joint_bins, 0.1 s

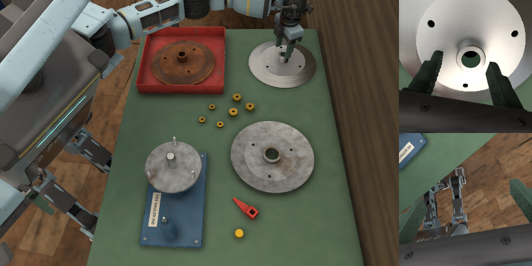R joints 20 136 45 115 -37 91 -131, 354 -247 355, 0 0 -100, 0 -100 0, 110. L joints 115 68 -83 48 -94 90 29, 500 687 66, -1 1 -100, 76 -64 -1, 58. Torso joints 355. Base. Camera 712 -211 882, -31 45 -84, 87 49 -6

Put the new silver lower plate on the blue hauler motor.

128 128 128 128 128 128 128 255 125 126 128 126 129 125 126 134 128 128 128 128
